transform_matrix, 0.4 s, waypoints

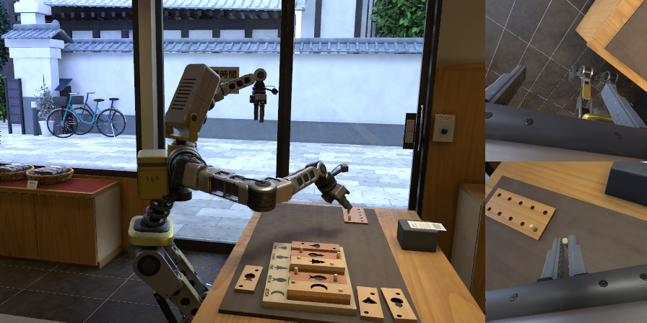R 638 -221 951, 70 18 -69, 26 -97 1, 9. L 432 376 1220, 0 0 -100, 0 -100 0, 110. Base. Camera -35 -1646 1403, 19 96 -19, 98 -19 2
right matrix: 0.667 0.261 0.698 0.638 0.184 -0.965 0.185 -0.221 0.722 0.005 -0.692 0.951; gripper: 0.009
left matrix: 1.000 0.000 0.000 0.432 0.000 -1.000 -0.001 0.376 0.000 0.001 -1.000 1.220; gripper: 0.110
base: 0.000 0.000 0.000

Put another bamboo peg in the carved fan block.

right matrix: 0.673 0.263 0.692 0.517 0.185 -0.965 0.187 -0.315 0.716 0.002 -0.698 0.949; gripper: 0.000
left matrix: 1.000 0.001 0.001 0.432 0.001 -1.000 0.000 0.376 0.001 0.000 -1.000 1.220
